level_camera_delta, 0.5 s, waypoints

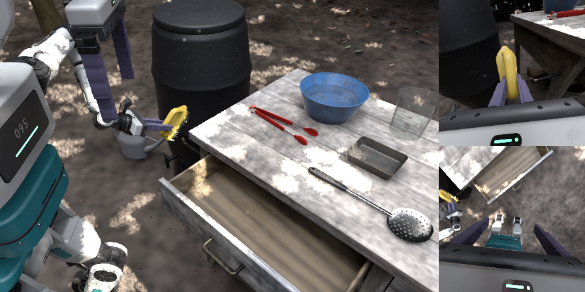R -185 300 508, 0 100 0, 0 0 -100, 128. L -219 782 1046, 77 45 46, 54 -6 -84, 26. Camera 1552, -1 65 76, 100 1 0

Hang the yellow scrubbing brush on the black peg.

R500500500 L501572478509496475475
